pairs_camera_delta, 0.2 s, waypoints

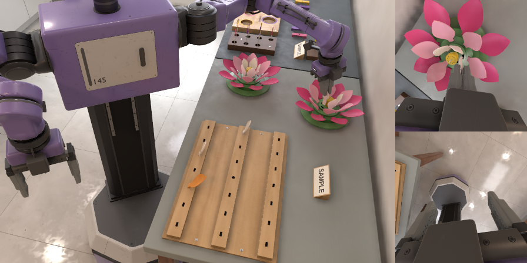R -304 104 753, -1 71 70, -94 24 -25, 94. L 417 -136 1184, 17 64 75, -91 39 -14, 5. Base. Camera 840, 1 -71 -70

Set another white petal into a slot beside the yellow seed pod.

R: position x=+0 y=+0 z=+0 | L: position x=+0 y=+2 z=+2 rotation rx=-0.1 ry=+0.1 rz=+0.1 grip=-5 | base forward=+0 left=+0 turn_left=+0.0
